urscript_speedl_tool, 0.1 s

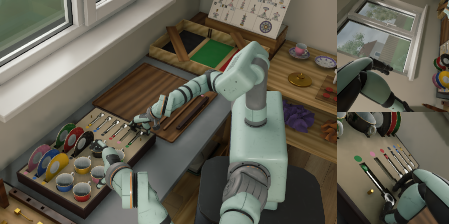R -35 1211 1304, 0 100 0, -92 0 39, 15, tips 14 20 90, 14 58 91, 6 36 62. L -123 808 741, -54 77 34, 18 50 -84, 81, tips 13 10 103, 18 -89 104, 3 -90 105. Camera 1259, 4 64 77, 100 -7 0

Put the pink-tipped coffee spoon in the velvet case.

speedl(in_tool([-0.002, -0.003, -0.106, 0.00, 0.00, 0.00]), a=5) # right
rq_move(206) # right
set_thumb([0.000, 0.000, 0.000]) # right
set_index([0.000, -0.011, 0.001]) # right
set_middle([0.000, 0.000, 0.000]) # right
speedl(in_tool([0.000, 0.000, 0.000, 0.00, 0.00, 0.00]), a=5) # left
rq_move(0) # left
set_thumb([0.000, 0.000, 0.000]) # left
set_index([0.000, 0.000, 0.000]) # left
set_middle([0.000, 0.000, 0.000]) # left
